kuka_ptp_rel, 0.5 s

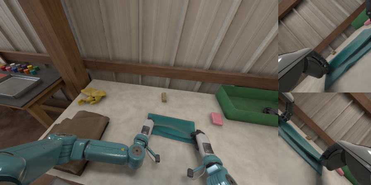R joints -1 29 -30 112 -38 -30 62, 479 -165 27, 61 11 -79, 78 14 62, 0, tips 15 47 122, 23 56 125, 4 55 124. L joints 36 26 -82 104 -43 -77 93, 479 67 26, 61 0 -79, -79 0 -61, 0, tips 17 -45 122, 23 -59 126, 5 -53 124. Torso joints 317. Base. Head 18 42. Camera 144 26 579, 71 23 -67, 31 -95 0

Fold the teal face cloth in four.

R: PTP_REL {A1 -0.94, A2 -0.10, A3 0.34, A4 0.39, A5 -0.68, A6 0.27, A7 0.20}
L: PTP_REL {A1 -0.44, A2 0.12, A3 -0.14, A4 0.40, A5 -0.44, A6 -0.32, A7 0.01}
L: GRIP(0.4)
